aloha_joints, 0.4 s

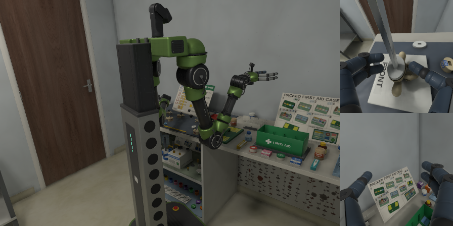R joints 0 11 139 21 -57 79, 630 -239 1260, 92 -38 7, -38 -92 -4, 97, tips 0 -58 145, 12 56 146, -12 56 146. L joints 48 3 103 -28 -52 131, 315 715 890, -44 77 -47, 90 38 -21, 42, tips 0 30 129, 12 -29 131, -12 -29 130. Torso joints 583. Base. Camera -564 -1086 1507, 48 82 -32, 85 -52 -6
[0.836, 0.054, 1.796, -0.496, -0.908, 2.289, 0.34, 0.000, 0.030, 0.129, 0.012, -0.029, 0.131, -0.012, -0.029, 0.130, 0.000, 0.198, 2.419, 0.371, -0.991, 1.376, 0.77, 0.000, -0.058, 0.145, 0.012, 0.056, 0.146, -0.012, 0.056, 0.146, 0.583, 0.000, 0.000, 0.000]

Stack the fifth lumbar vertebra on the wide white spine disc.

[0.812, -0.019, 1.940, -0.570, -1.037, 2.382, 0.34, 0.000, 0.031, 0.129, 0.012, -0.029, 0.131, -0.012, -0.030, 0.130, 0.000, 0.197, 2.420, 0.371, -0.991, 1.377, 0.77, 0.000, -0.057, 0.145, 0.012, 0.056, 0.146, -0.012, 0.056, 0.146, 0.583, 0.000, 0.000, 0.000]
